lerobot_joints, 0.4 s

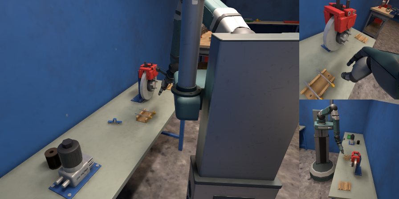R joints -26 55 115 -24 47, 511 258 159, -10 44 -89, 96 -18 -20, 15, tips 15 25 124, 15 68 125, 6 43 74. Torso joints 809. Base. Camera -575 241 671, 88 7 -46, 7 -100 -1
{"j1.pos": -25.9, "j2.pos": 55.4, "j3.pos": 114.6, "j4.pos": -23.7, "j5.pos": 46.5, "grip.pos": 16, "thumb_x.pos": 15.2, "thumb_y.pos": 25.3, "thumb_z.pos": 124.3, "index_x.pos": 15.1, "index_y.pos": 67.8, "index_z.pos": 125.0, "middle_x.pos": 6.2, "middle_y.pos": 43.4, "middle_z.pos": 74.4, "t1.pos": 809.1, "forward.pos": 0.0, "left.pos": 0.0, "turn_left.pos": 0.0}

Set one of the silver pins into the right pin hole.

{"j1.pos": -28.1, "j2.pos": 66.4, "j3.pos": 110.9, "j4.pos": -28.0, "j5.pos": 64.3, "grip.pos": 16, "thumb_x.pos": 15.4, "thumb_y.pos": 25.2, "thumb_z.pos": 124.3, "index_x.pos": 15.6, "index_y.pos": 67.8, "index_z.pos": 125.0, "middle_x.pos": 6.1, "middle_y.pos": 43.6, "middle_z.pos": 74.2, "t1.pos": 809.2, "forward.pos": -0.1, "left.pos": 0.0, "turn_left.pos": 0.0}
